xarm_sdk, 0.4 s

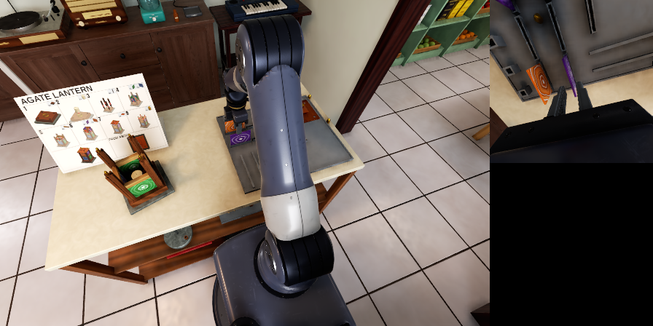R 568 -35 113, 0 0 -100, -100 0 0, 22. Base. Camera 7 130 757, 52 -18 -84, -33 -94 0
arm.set_servo_cartesian([568.1, -34.8, 112.9, -179.7, -0.1, -90.0])
arm.set_gripper_position(170)
base.move(0.0, 0.0, 0.0)

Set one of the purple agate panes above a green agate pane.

arm.set_servo_cartesian([567.7, -36.4, 80.8, -180.8, 0.2, -90.0])
base.move(0.0, 0.1, 0.0)
